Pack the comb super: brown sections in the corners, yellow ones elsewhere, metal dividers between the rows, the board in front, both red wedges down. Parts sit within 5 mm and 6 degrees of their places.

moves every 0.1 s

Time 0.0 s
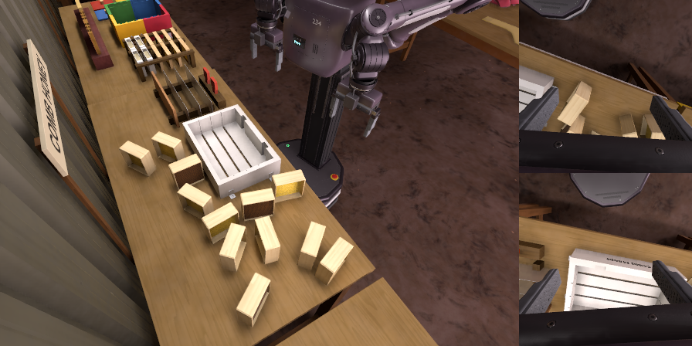C551 R507652503500600500572500430110e478562575 L568652420500600500572500430110e633573458

R500500502 L500499502
R500498502 L500498502
R500495501e500495499 L500494501e498495499
R500490501e500490498 L500489501e498490499
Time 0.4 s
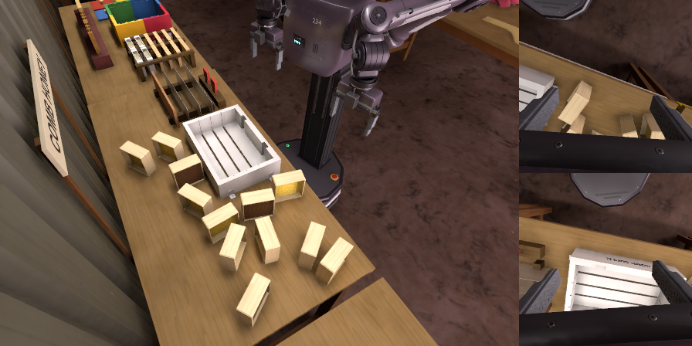C551 R507651503500600500572500430110e478561575 L568650419500600500572500430110e633572458

R500486502e499485498 L500486502e499485499
R500482502e499482499 L501482502e499481499
R500478502e500480500 L501477502e498479500
R500474502e502479501 L500474502e497478501
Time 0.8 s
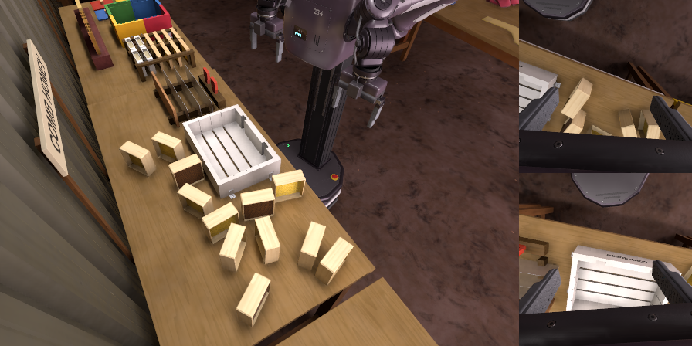C551 R507642503500600500572500430110e478553575 L568641420500600500572500430110e633564459

R500475501e502479501 L500475502e497478500
R500478501e500480499 L500478501e498479499
R500480501e500480498 L500479501e498480499
R500482501e500481498 L500481501e499480498
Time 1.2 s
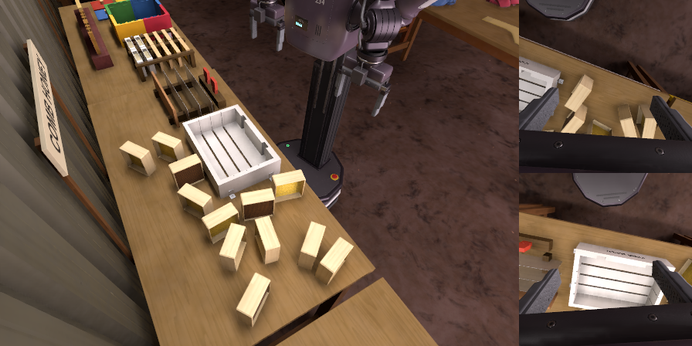C551 R507633503500600500572500430110e479544575 L568633420500600500572500430110e633555459

R500481502e500480499 L500480502e499480499
R501479502e500480499 L500479502e498479499
R501479502e500480499 L500479502e498480499
R500481502e499481498 L500481502e498480498
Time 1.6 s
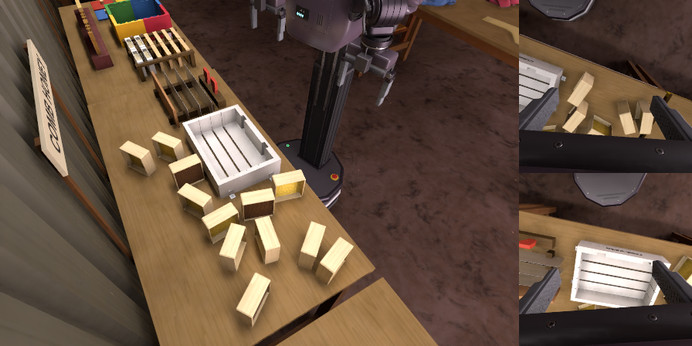C551 R507623503500600500572500430110e479535575 L568623420500600500572500430110e633546459

R499480502e500480499 L500480502e498480499
R500480501e500480499 L500480501e498480499
R500481501e500481498 L500480501e498480499
R500480502e500481499 L500479502e498480499
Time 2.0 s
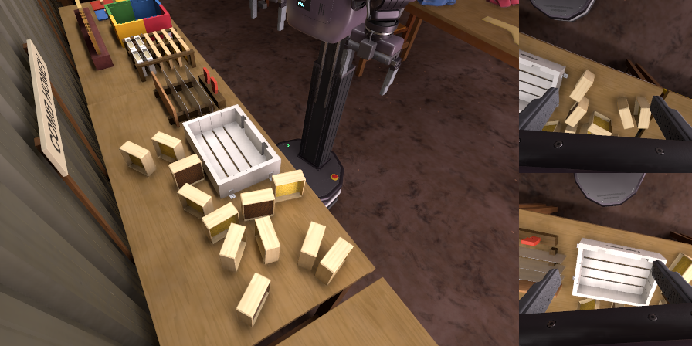C551 R507615503500600500572500430110e479527575 L568614419500600500572500430110e633537459

R500481502e500481499 L500480502e499480499
R500480502e500481499 L500480502e499480499
R500480502e500480499 L500480502e499480499
R500480502e500480499 L500479502e499480498
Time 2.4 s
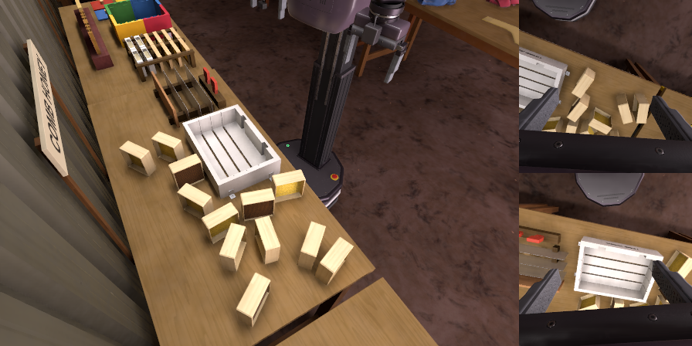C551 R507607503500600500572500430110e479518575 L568606420500600500572500430110e633528459

R500480502e500480498 L500479502e498480499
R500481502e499481498 L500481502e498480499
R500481502e500481498 L500480502e498480499
R500481502e500480499 L500480502e498480499
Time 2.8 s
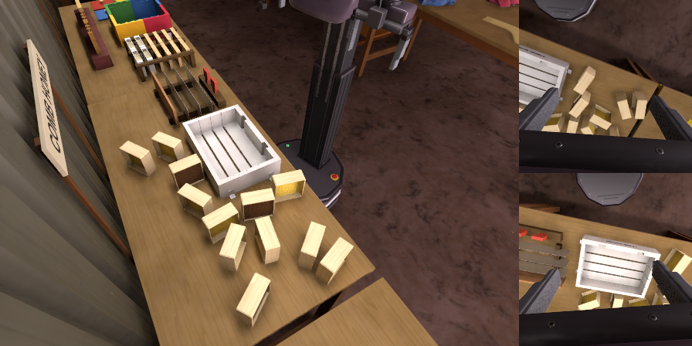C551 R507597503500600500572500430110e479509575 L568597420500600500572500430110e633520459

R500480502e500480498 L500480502e499480499
R500482502e499480497 L501482502e499481497
R501486502e498482496 L501486502e499483496
R501491502e499488497 L500491502e498488497
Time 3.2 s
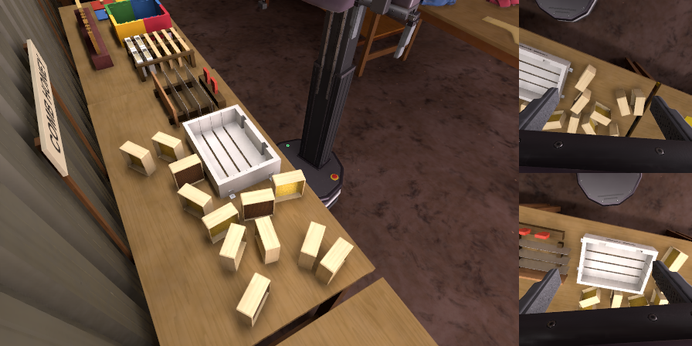C551 R507590503500600500572500430110e478500575 L568590420500600500572500430110e633511458

hold
L500498502
hold
hold
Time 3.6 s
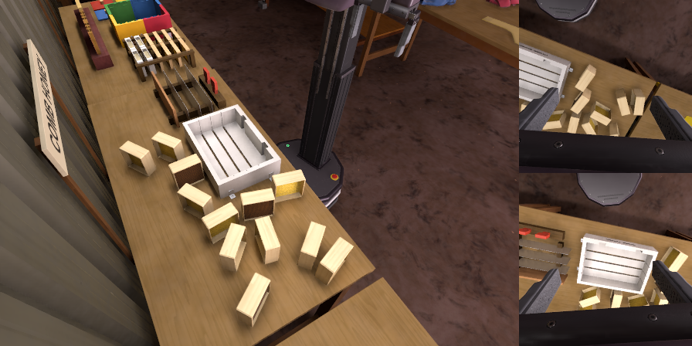C551 R507590503500600500572500430110e478499574 L568590420500600500572500430110e633510458

hold
R500499502
B503501499
B510504496
B519507491
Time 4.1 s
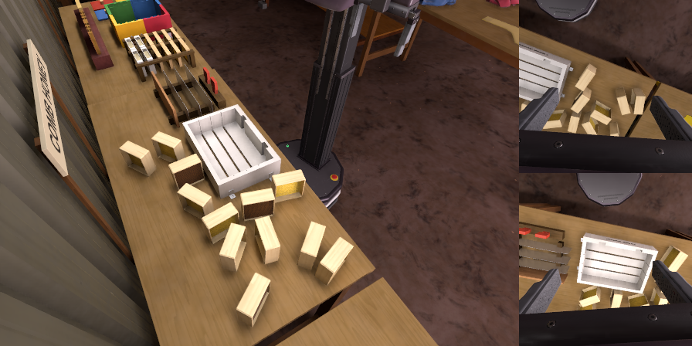C551 R507590502500600500571500430110e478499573 L568589419500600500571500430110e632510456

B528510488
B535512485
B540514483
B544515481
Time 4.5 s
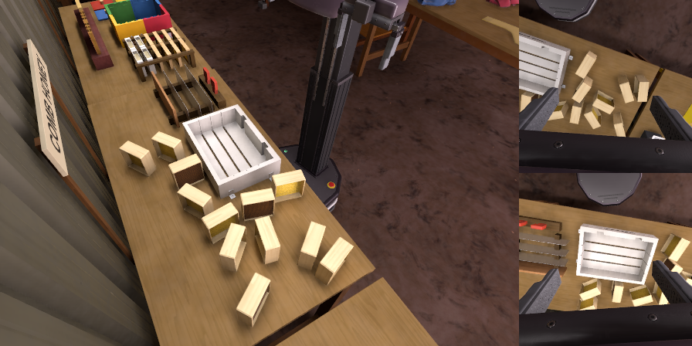C551 R499590492500600500569500427110e472499563 L557589407500600500569500427110e621510439

B547516480
B549516479
B548516479
B546516480
